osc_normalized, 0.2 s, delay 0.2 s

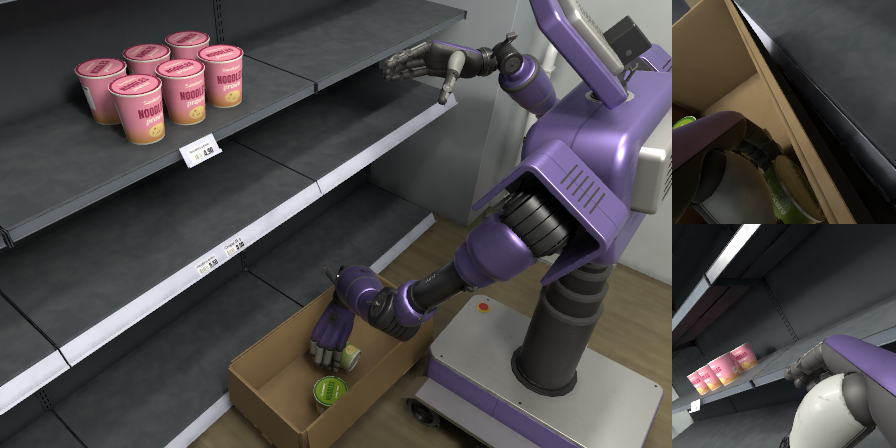R 660 -102 1031, 3 95 -30, 96 5 26, 168, tips 26 -18 216, 37 182 218, 7 183 219, -22 184 213, -49 181 180. L 686 234 67, 0 -29 -96, 2 -96 29, 105, tips 26 -17 218, 37 -150 220, 6 -147 219, -22 -144 213, -48 -157 191. Camera -129 1288 1735, 48 -61 -63, -78 -63 3

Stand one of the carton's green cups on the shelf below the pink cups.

[0.000, 0.000, 0.000, 0.000, 0.000, 0.000, -1.00, 0.000, 0.000, 0.000, 0.000, 0.000, 0.000, 0.000, 0.000, 0.000, 0.000, 0.000, 0.000, 0.000, 0.000, 0.000, -0.002, 0.029, 0.107, 0.000, 0.000, 0.000, -0.05, 0.000, 0.000, 0.000, 0.000, 0.006, 0.000, 0.000, 0.000, 0.000, 0.000, 0.000, 0.000, 0.000, 0.000, 0.000]
